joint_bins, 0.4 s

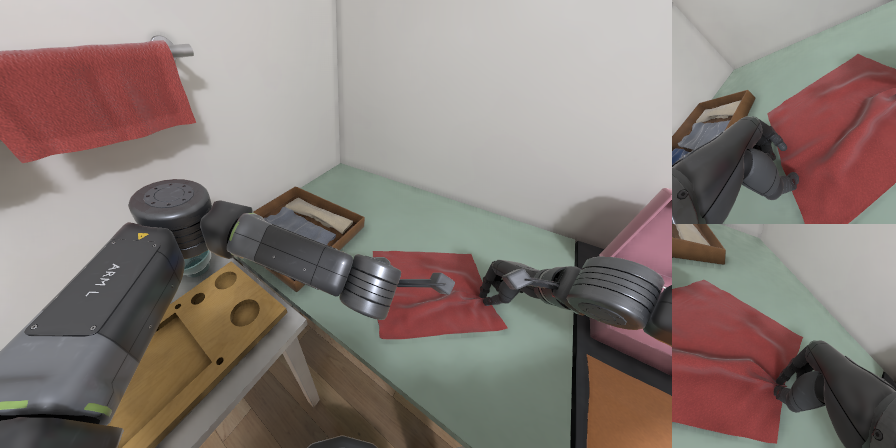R joints 98 68 -99 120 58 -52 60, 497 -245 795, -3 15 -99, 100 10 -1, 0, tips 15 38 124, 17 52 126, 7 45 63, -10 43 56, -22 42 51. L joints 102 19 -102 118 48 -85 113, 459 -15 802, 2 -13 -99, -99 -10 -1, 22, tips 15 -21 124, 15 -73 125, 6 -43 74, -10 -40 66, -22 -39 59. Torso joints 175. Base. Head 12 32. Camera 170 16 1263, 73 17 -66, 20 -98 -4

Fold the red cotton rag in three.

128 128 128 128 128 128 128 1 128 128 128 128 128 128 128 128 128 128 128 128 128 128 128 126 128 127 128 126 128 129 59 128 128 128 128 128 128 128 128 128 128 128 128 128 128 128 128 128 128 128 128 128
